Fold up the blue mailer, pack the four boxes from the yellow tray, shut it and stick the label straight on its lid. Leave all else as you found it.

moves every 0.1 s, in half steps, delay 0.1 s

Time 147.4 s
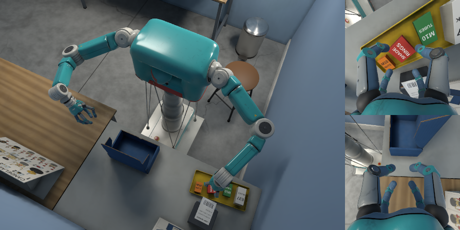C564 R396809393557576469421539453044t500471623i528500623m500529623r471500623e366787480 L561838312501600501600499494072t500542623i543500623m500457623r457500623e608774365

R502496505 L502494505
hold
hold
hold
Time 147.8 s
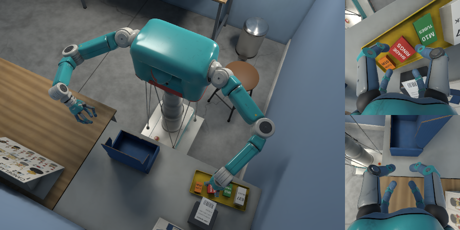C564 R396808394557576469421539453044t500471623i528500623m500529623r471500623e366787480 L561837313501600501600499495072t500542623i543500623m500457623r457500623e609774366

L496526502500502500500
L494550501499504503500
L496556500
L500546500
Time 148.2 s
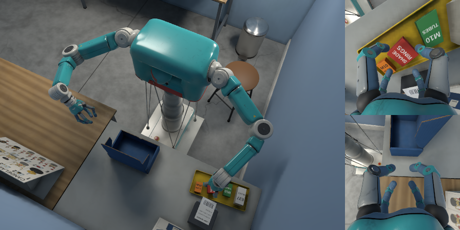C564 R396809394557576469421539453044t500471623i528500623m500529623r471500623e366787480 L560844313500600501600500493072t500542623i543500623m500457623r457500623e608777366

R501498502 L501540502
L499536503
L501522502
hold
